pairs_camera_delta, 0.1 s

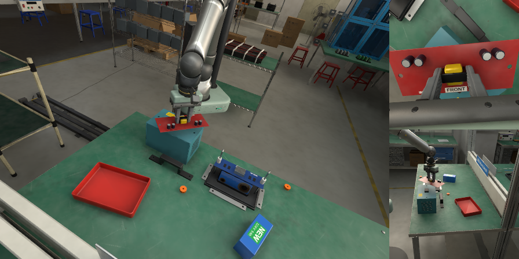R -47 -41 754, -17 76 62, -91 12 -39, 37. Base. Camera 662, 17 -76 -63

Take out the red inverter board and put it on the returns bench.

position x=-45 y=-20 z=+16 rotation rx=+2.0 ry=-6.8 rz=-5.5 grip=-37 | base forward=+0 left=+0 turn_left=+0.0
